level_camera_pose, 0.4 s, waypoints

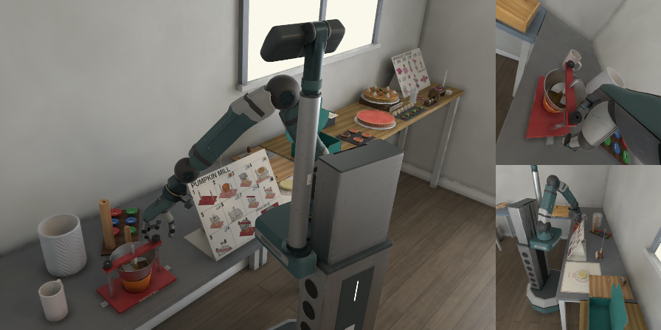R -254 888 1140, 9 100 1, -98 9 -18, 32, tips 15 15 124, 15 79 126, 6 43 74. Base. Camera 1039, 1 48 87, 100 -2 0
R437722535509600501402509482032t500500500i500500500m500500500 B500500500

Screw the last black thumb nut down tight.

R439722539509600502402509484032t500499500
